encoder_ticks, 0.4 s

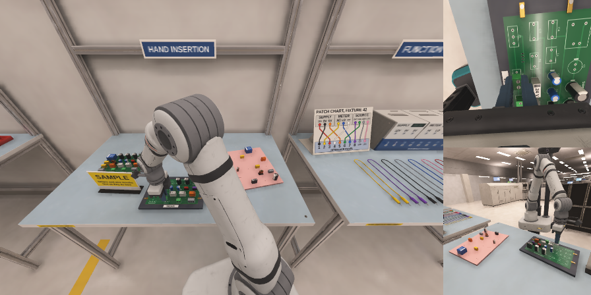R joints -32 26 112 0 42 140, 470 258 56, 0 0 -100, 96 -29 0, 13. Torso joints 474. Base. Head -17 38. Camera 6 124 658, 75 -24 -61, -30 -95 0
1681,2340,3324,2045,2526,3636,13,474,0,0,2048,1850,2478

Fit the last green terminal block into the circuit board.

1681,2342,3326,2045,2522,3636,0,474,0,0,2048,1850,2478
